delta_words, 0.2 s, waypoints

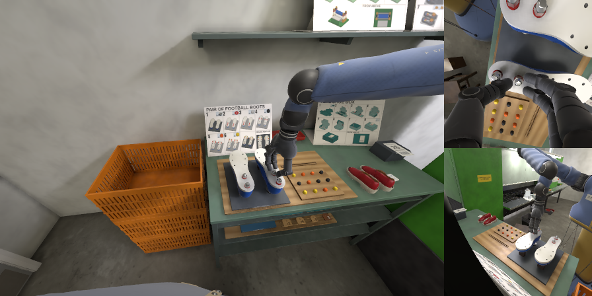R 232 483 437, -1 100 0, -33 0 95, 20, tips 0 -22 176, 15 21 178, -15 21 178. Base. Camera 638, 0 64 77, 100 0 0

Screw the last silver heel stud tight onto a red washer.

R right 1 up 9 near 1 ccw 24t500500500i500500500m500500500 B500500500
